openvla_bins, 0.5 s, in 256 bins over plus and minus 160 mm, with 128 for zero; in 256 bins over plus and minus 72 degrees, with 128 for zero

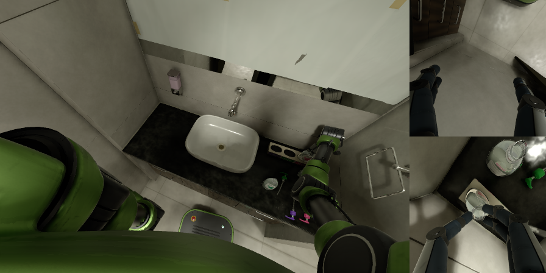R 652 85 898, 0 53 85, -91 35 -22, 15, tips 0 -17 145, 12 16 147, -12 15 146. L -551 291 799, -17 42 89, -5 90 -43, 126, tips 0 75 145, 12 -74 147, -12 -74 146. Base. Camera 955, 0 -52 -85

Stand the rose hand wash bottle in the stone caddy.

125 124 106 128 128 128 58 128 121 128 128 137 128 128 137 128 128 128 128 128 128 128 255 128 128 128 128 128 128 128 128 128 128 128 128
